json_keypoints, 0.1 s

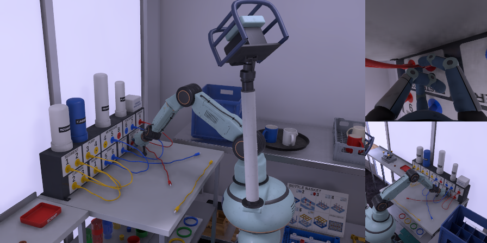R 701 -257 39, 70 -46 -55, 71 45 54, 25, tips 0 28 100, 10 -14 134, -9 -13 134. Base. Camera -283 1545 889, 33 -88 -33, -93 -36 2
{"arm": {"points": [616.9, -202.7, 104.5, 685.4, -267.5, 27.0, 717.2, -247.3, 51.2], "thumb": [0.0, 27.9, 100.3], "index": [9.9, -14.0, 133.7], "middle": [-8.7, -13.4, 133.8]}, "base": [0.0, 0.0, 0.000]}

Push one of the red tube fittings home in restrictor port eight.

{"arm": {"points": [611.7, -205.0, 102.7, 687.0, -265.8, 30.4, 706.8, -252.9, 45.7], "thumb": [0.0, 28.0, 99.5], "index": [-3.7, -1.9, 133.2], "middle": [3.1, -3.3, 132.9]}, "base": [0.4, 0.0, 0.001]}
